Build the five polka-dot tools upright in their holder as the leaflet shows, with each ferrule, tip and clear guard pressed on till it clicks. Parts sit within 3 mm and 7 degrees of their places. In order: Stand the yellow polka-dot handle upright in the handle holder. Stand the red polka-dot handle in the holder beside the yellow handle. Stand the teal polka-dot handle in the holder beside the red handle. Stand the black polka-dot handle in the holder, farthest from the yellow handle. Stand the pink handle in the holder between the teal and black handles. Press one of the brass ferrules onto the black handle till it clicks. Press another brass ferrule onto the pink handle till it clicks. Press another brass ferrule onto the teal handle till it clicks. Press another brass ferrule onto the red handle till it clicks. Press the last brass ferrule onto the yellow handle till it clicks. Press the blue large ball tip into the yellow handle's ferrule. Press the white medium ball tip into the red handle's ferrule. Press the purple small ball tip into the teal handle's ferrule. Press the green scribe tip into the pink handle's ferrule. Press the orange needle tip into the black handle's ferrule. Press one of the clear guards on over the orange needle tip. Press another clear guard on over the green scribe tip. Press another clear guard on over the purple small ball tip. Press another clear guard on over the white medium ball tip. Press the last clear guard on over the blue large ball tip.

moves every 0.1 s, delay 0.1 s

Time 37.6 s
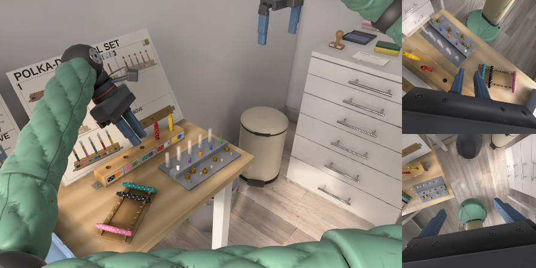C536 R547580466500600500576500565110e648579518 L461626416556582484473500404023e442597301

L490512472497500487500e502511485
L491520472498500493500e502509485
L494526475e502509486
L499525483
L502517493
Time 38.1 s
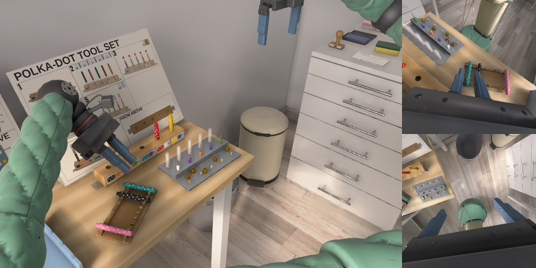C536 R547580466500600500576500565110e648579518 L456636403568571481473500404023e443602290

L503508499
hold
hold
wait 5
L502498501
hold
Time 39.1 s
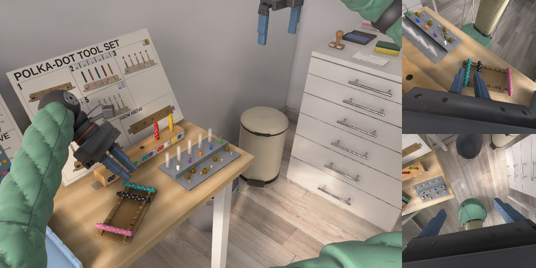C536 R547580466500600500576500565110e648580518 L457640402568571481473500404023e444604288

hold
hold
L503504499
L505509499500500499500
L506515498
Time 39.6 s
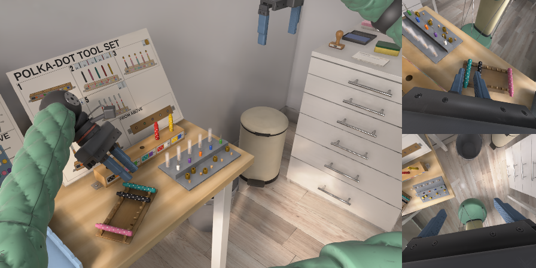C536 R547580466500600500576500565110e648580518 L458641402568571481473500404023e444604288

L506517499
L505516499
L504512499
L502507499
L501502500
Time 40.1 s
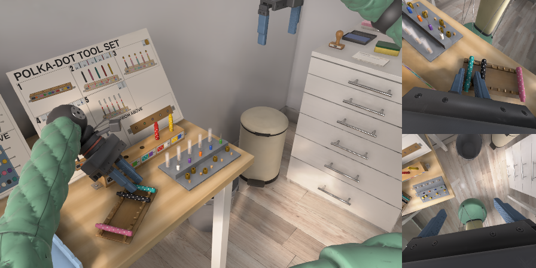C536 R547580466500600500576500565110e648580518 L460650402568570481473500404023e444608288

hold
L501498500500501500477
hold
hold
hold
hold
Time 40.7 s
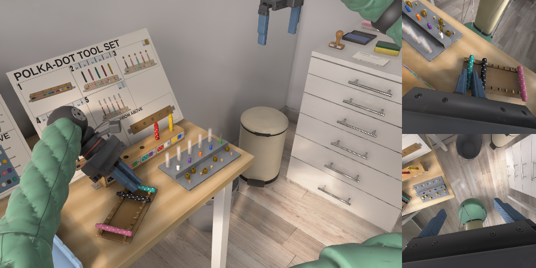C536 R547580466500600500576500565110e648580518 L459650402568570480472500404011e444608288

hold
L501497500
L501491500e499497506
L502484500e499495505
L502479500500500501500e499495505
L501478500500500502500e499496504
L499474501501499507500e498489504
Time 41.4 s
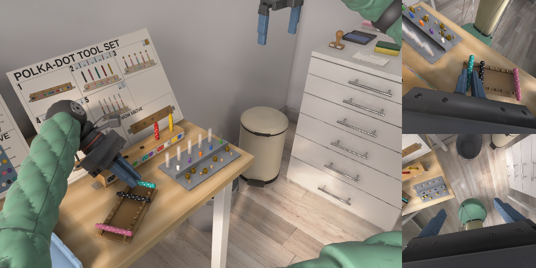C536 R547580466500600500576500565110e648579518 L460645402568571480472500404011e444606288

L498471501503499512500
L498471501504500516500
L498476501505500518500
L497479501505500519500
L497480502505499519500
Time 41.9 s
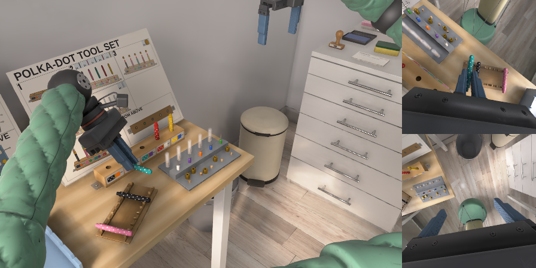C536 R547580466500600500576500565110e648580518 L458632402551585485473500404011e444598285

L497480504505499519500
L498480505504499520500
L498481508504500520500
L499481511505500519500
L500483513505500519500
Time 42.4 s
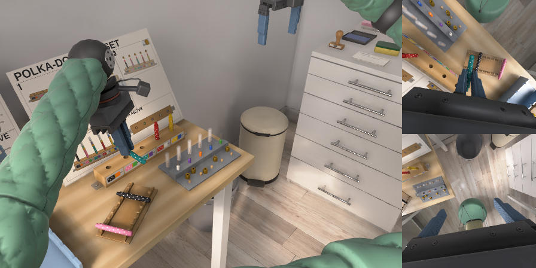C536 R547580466500600500576500565110e648580518 L456623405519598493474499403011e444592284

L500484515505499519500e498489515
L501488517505499519500
L501488519505499520500
L502492520505500520500
L501492520505500519500
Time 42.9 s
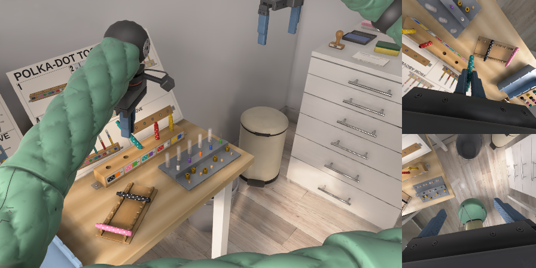C536 R547580466500600500576500565110e648579518 L456616413485599503476499403011e443587290

L502493521505499519500
L502494521505499519500
L503496521505500519500
L503496521504500519500
L504497524504499519500
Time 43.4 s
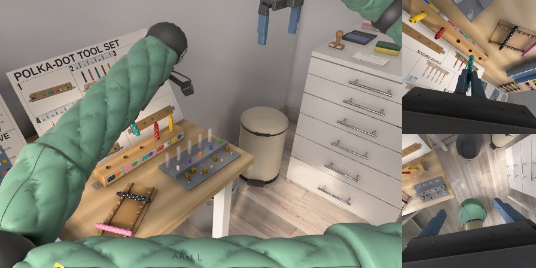C536 R547580466500600500576500565110e647579518 L456614424453588511477500403011e442585300

L505499527504499518500
L507506532504500513500e501502538
L509514533502500508500e501504537
L507524524501500504500
L505530513
